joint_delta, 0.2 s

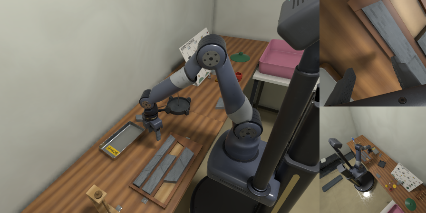R joints -22 32 94 1 54 132, 448 159 97, -1 1 -100, -93 36 1, 62. Torso joints 464. Base. Camera -21 684 866, 47 -60 -64, -83 -55 -10

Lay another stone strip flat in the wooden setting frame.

R550535437491525553500 B500500500
